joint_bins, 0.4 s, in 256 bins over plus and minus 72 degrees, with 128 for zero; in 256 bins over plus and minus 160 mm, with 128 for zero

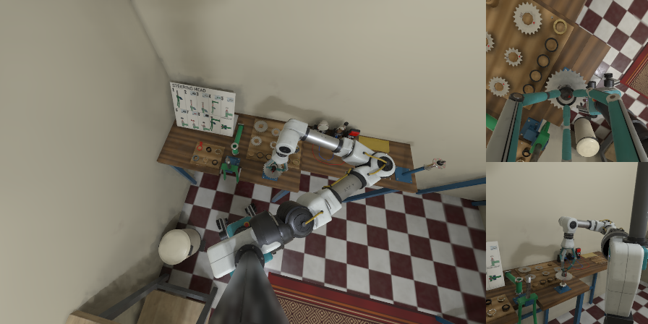R joints 116 89 -104 134 -85 95 82, 311 -317 918, 0 0 -100, -80 60 0, 30, tips 0 -22 199, 18 10 199, -19 10 198. Torso joints 286. Base. Camera 104 -33 1784, 33 -14 -93, -41 -91 0

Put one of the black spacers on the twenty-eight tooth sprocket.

127 129 127 129 126 127 128 23 128 128 128 128 128 128 128 128 128 128 128 128 128
